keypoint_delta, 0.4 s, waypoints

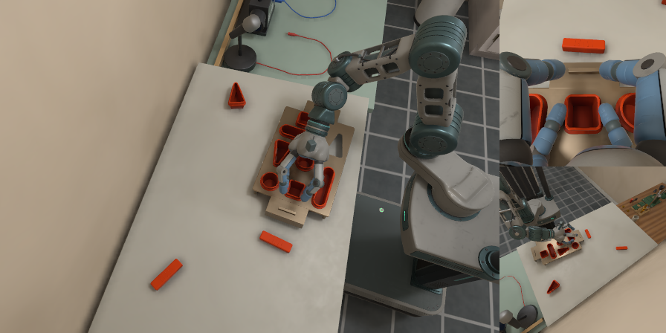R 134 881 346, -30 58 -76, -51 58 64, 64, tips 0 -41 157, 39 0 157, 0 42 157, -42 0 157. Base. Camera 961, 1 91 43, 100 -1 0

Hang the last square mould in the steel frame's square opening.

R500498499497502503502497497t500500500i500500500m500497500r503500500 B500500500
